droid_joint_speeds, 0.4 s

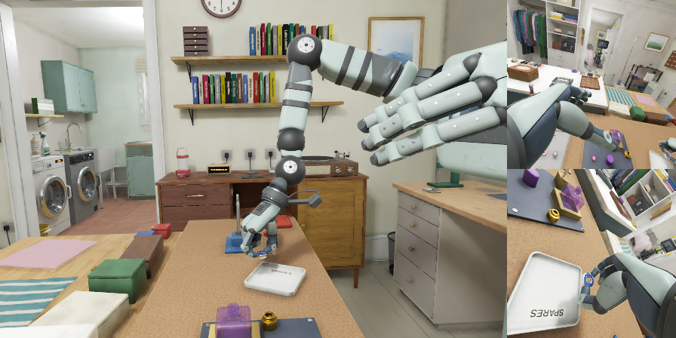R joints 120 21 7 116 -10 26 -46, 477 -180 53, 1 0 -100, 91 42 1, 10, tips 14 23 91, 15 54 91, 5 37 57, -8 35 50. L joints 130 103 68 143 40 6 -9, 419 221 330, 29 -83 -48, -95 -30 -4, 81, tips 13 10 103, 18 -89 104, 3 -89 105, -11 -90 102. Torso joints 781. Base. Camera 593 450 338, -17 -98 -14, -99 17 -2

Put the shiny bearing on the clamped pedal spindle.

[0.67, 0.22, -0.31, 0.18, 0.29, -0.25, 0.43, 0.91, 0.000, 0.000, 0.000, 0.000, 0.000, 0.000, 0.000, 0.000, 0.000, 0.000, 0.000, 0.000, 0.00, -0.01, 0.00, -0.01, -0.01, 0.00, 0.00, 0.00, 0.000, 0.000, 0.000, 0.000, 0.000, 0.000, 0.000, 0.000, 0.000, 0.000, 0.000, 0.000, 0.000, 0.000, 0.000, 0.000]
